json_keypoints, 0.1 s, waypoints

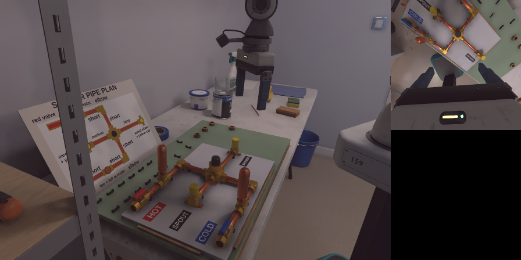R 347 -263 301, 0 0 -100, -24 -97 0, 110. Base. Camera 832 246 509, -49 -77 -40, -85 52 3
{"arm": {"points": [346.9, -262.5, 420.5, 362.8, -199.5, 300.5, 331.8, -325.8, 300.6]}, "base": [0.0, 0.0, 0.000]}

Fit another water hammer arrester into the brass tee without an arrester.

{"done": true}
